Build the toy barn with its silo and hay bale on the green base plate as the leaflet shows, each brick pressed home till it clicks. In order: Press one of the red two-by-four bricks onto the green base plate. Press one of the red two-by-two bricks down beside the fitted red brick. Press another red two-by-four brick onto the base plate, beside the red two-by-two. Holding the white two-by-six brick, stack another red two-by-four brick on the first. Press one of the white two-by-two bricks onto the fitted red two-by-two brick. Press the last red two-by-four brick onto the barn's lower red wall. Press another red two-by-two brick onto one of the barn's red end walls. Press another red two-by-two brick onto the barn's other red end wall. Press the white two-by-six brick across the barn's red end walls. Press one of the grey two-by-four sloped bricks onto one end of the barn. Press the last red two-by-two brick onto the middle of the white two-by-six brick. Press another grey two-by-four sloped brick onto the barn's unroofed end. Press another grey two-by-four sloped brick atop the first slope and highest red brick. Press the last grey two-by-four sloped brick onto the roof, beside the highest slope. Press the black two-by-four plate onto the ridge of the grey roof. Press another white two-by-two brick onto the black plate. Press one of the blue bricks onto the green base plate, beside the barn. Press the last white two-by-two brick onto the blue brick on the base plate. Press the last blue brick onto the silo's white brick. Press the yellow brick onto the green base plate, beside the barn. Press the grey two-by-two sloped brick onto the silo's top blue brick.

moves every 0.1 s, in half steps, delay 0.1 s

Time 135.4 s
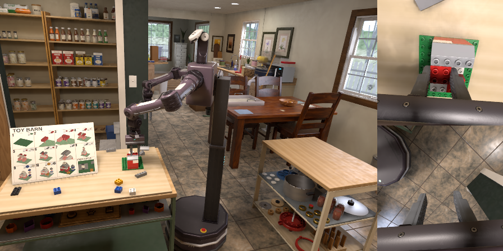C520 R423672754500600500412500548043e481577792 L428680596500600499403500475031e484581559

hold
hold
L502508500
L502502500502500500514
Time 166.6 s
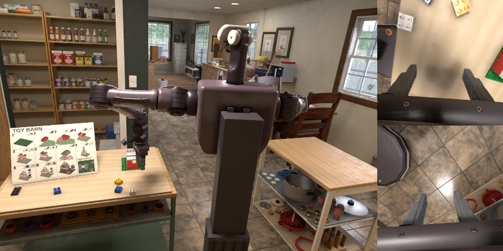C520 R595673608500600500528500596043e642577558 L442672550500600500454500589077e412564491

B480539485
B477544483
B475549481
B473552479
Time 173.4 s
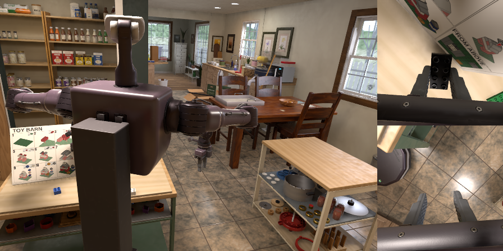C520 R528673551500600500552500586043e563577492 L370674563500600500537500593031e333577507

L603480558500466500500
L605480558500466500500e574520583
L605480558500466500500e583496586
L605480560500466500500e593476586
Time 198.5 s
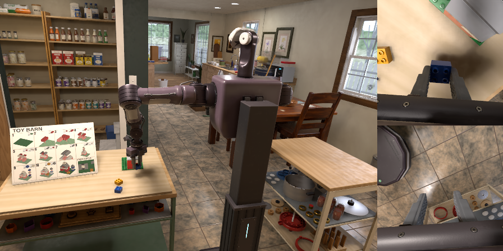C520 R589673669500600500504500600043e649577633 L436683569500600500566500575031e442567511

B515493509
B508497505
hold
hold
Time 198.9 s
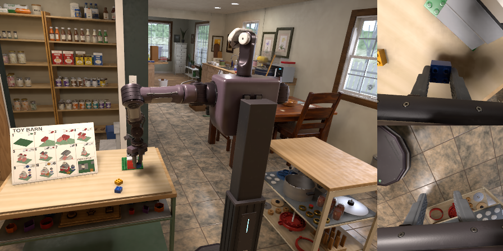C520 R587673674500600500503500600043e648577639 L436683571500600500564500577031e443566513

hold
hold
hold
hold
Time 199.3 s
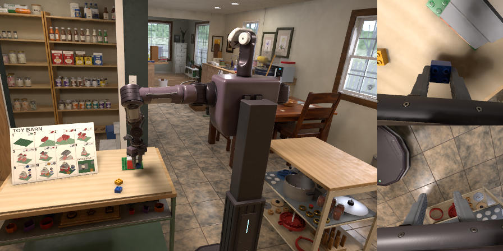C520 R587673673500600500503500600043e647577639 L436684571500600500564500577031e443567513

hold
hold
L502494498
L502470498
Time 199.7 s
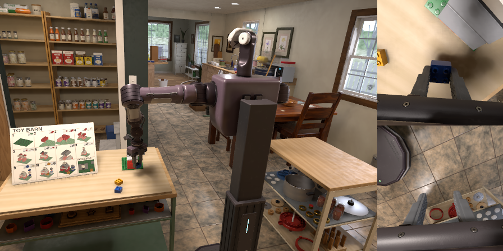C520 R587673673500600500503500600043e647577639 L436683571500600500564500577031e443567513

L502442502
L494414515500506500500
L485398531500514500500
L469414558498524500500
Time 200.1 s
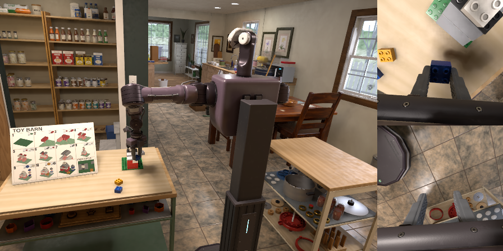C520 R587672673500600500503500600043e647577639 L434666574500600501568500573031e445565508

L451442587498532500500
L442470605500538500500
L441492609500540500500
L443506607500542500500
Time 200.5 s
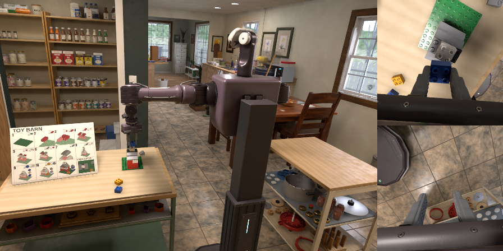C520 R587673674500600500503500600043e647577639 L421658596501600500586499552031e440568528

L446520600500540502500e495514629
L455550582501532504500
L462578565503526504500
L480606536502516502500
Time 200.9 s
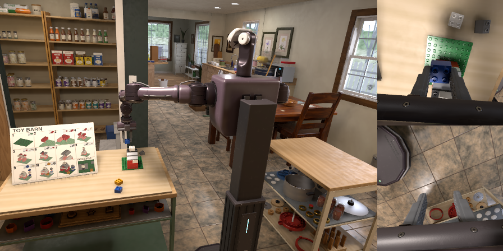C520 R587673674500600500503500600043e648577639 L411669616501600499596500528031e441573553

L492612511
L498590498
L501560494
L503530493500500502500
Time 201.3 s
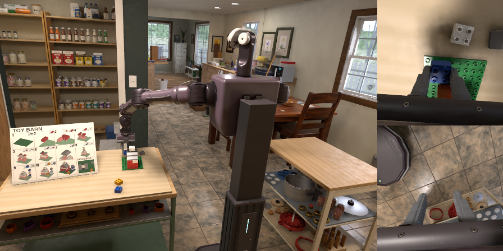C520 R587673674500600500503500600043e648577639 L409690618500600500597500526031e445582562

L503508495
hold
hold
hold
hold
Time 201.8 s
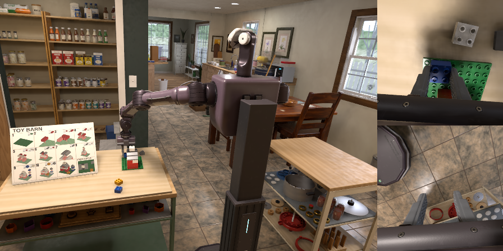C520 R587673674500600500503500600043e647577639 L409691617500600500597500525031e445583563

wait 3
L503500493
L505506491
L505506493
L503504495
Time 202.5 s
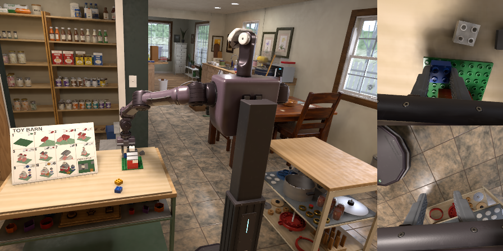C520 R587673673500600500503500600043e647577639 L409692616500600500597500525031e445584562

L504502497
L504502497
L504502497
L504504497
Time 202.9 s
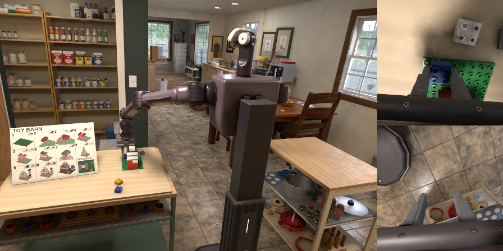C520 R587673674500600500503500600043e647577639 L409693616500600500597500525031e445584563

L504508497
L504514497
L504518497
L504522497
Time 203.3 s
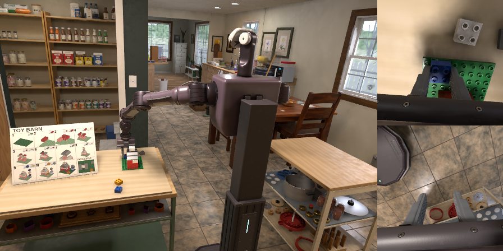C520 R588672673500600500503500600043e647577639 L409693616500600501597500526031e445585563

hold
hold
L504514497
hold
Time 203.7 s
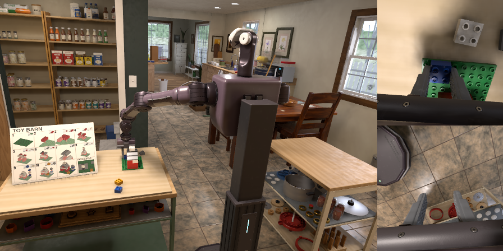C520 R588673673500600500503500600043e647577639 L409694616499600500597500526031e446585564

hold
L504506497
L504500497500500500514
L504498497
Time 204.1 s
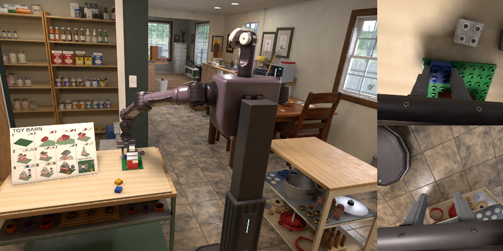C520 R587673674500600500503500600043e647577639 L409694616499600500597501526031e445585563

hold
hold
hold
hold
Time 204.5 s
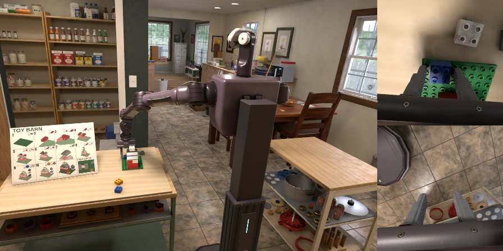C520 R587673674500600500503500600043e647577639 L409694616500600500597500526045e445585563

L504492497
L504468499500502500500
L506446511500504500500
L514454550500510500500
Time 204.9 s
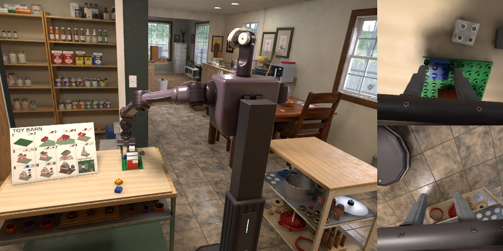C520 R587672674500600500503500600043e647577639 L410688617500600500597500524045e444582561

L524478587500516500506
L524504581500514500500
L517520552498510500500
L508514521
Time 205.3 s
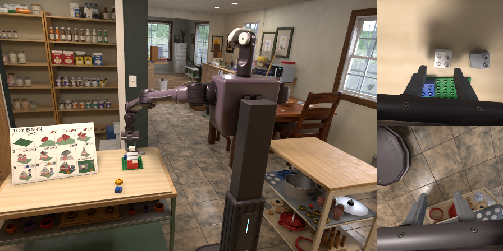C520 R587673674500600500503500600043e647577639 L413688634500600499599500514051e454586580

hold
L503496491
L505496493502500500500
hold
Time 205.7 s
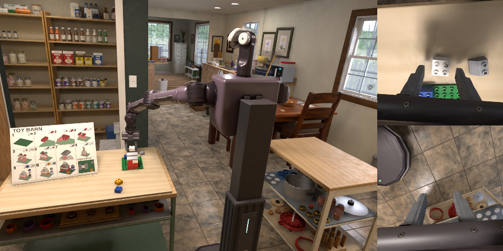C520 R587672673500600500503500600043e648577639 L413689634500600500599500514051e456586581

hold
hold
hold
L505496493
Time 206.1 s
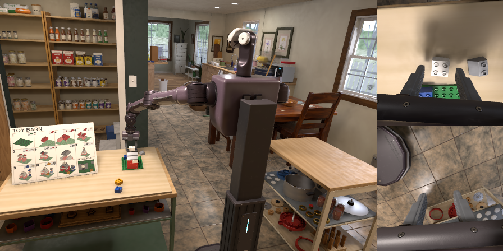C520 R587673674500600500503500600043e647577639 L413689635500600500599500514051e456587582

L505498493
L505512493
L507526493
L507528495
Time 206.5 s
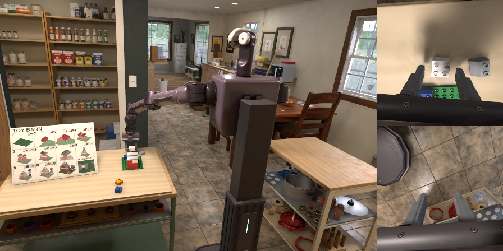C520 R587672673500600500503500600043e648577639 L413692634500600500599500514051e458589583

L505522495500500502460e534528525
L505510495500500502460e521514515
L505500495500500500460e510504509
Le505502505
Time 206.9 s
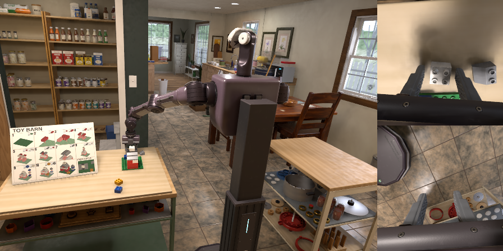C520 R587673674500600500503500600043e647577639 L413696635500600500599500514041e462592586

L505494493500500500460e507504505
Le507504505
L507492493
L507468491500498500500
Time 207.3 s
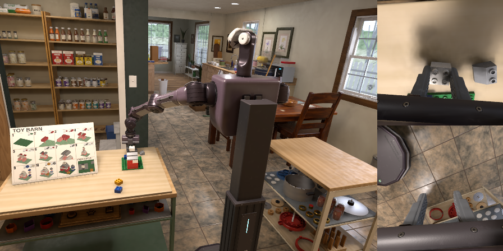C520 R587673674500600500503500600043e648577639 L413696634500600500599500514031e461592586

L503444481
L495442446500492500500
L488452413500484500500
L487476419502486500500
